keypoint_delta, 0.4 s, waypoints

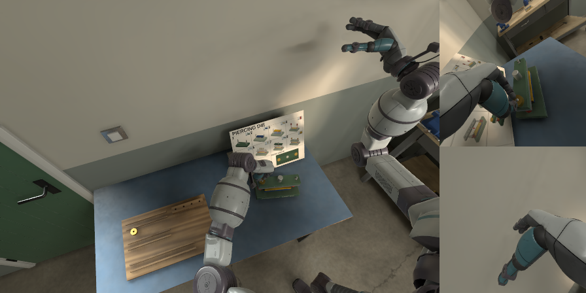R 414 416 701, -91 0 41, 41 -6 91, 119, tips 21 -14 152, 30 130 154, 6 130 155. L 181 1020 484, 0 100 1, -90 1 -43, 0, tips 20 -46 151, 24 -72 153, 9 -56 79. Base. Camera 1156, -2 83 55, 100 3 0

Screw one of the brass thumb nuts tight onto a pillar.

R500499500t500500500i500500500m500500500 L501507498492500500507500497t501507502i499496501m500502507 B500500500
